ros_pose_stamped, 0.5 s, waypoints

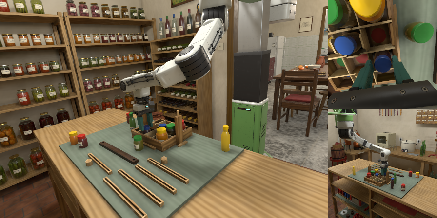R 641 -208 85, 0 0 -100, 100 0 0, 45. Base. Camera 1138 503 430, -63 -72 -29, -73 68 -9
pose: {position: {x: 0.6406, y: -0.2078, z: 0.0851}, orientation: {x: 0.708, y: 0.706, z: 0.001, w: 0.001}}
gripper: {position: 0.0452}
base: {forward: 0.0000, left: 0.0000, turn_left: 0.000}

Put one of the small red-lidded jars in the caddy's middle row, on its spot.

pose: {position: {x: 0.6543, y: -0.2570, z: 0.1399}, orientation: {x: 0.708, y: 0.706, z: 0.001, w: 0.001}}
gripper: {position: 0.0532}
base: {forward: 0.0001, left: 0.0000, turn_left: 0.000}
